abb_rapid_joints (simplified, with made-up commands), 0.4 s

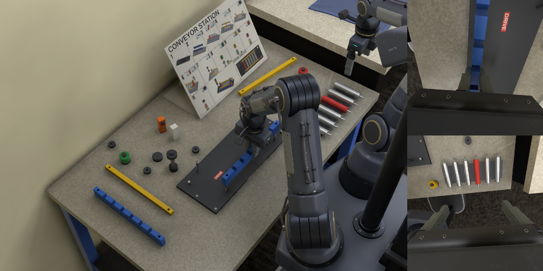R joints 29 -9 -2 110 -19 69 -25, 280 -419 268, 0 0 -100, 0 -100 0, 110. L joints -53 51 -27 103 7 41 119, 401 -20 91, 0 0 -100, 100 2 0, 16. Torso joints 529. Base. Camera -188 850 1447, 43 -47 -77, -76 -65 -3
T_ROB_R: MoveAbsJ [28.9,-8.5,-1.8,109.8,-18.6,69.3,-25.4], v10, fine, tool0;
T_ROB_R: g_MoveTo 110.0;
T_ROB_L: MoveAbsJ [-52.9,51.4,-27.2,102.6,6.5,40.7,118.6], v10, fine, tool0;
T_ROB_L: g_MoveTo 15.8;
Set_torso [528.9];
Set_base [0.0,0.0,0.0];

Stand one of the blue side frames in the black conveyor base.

T_ROB_L: MoveAbsJ [-49.8,57.8,-25.2,102.9,8.2,33.7,117.3], v150, fine, tool0;
T_ROB_L: g_MoveTo 0.1;
Set_base [0.1,-0.1,0.0];
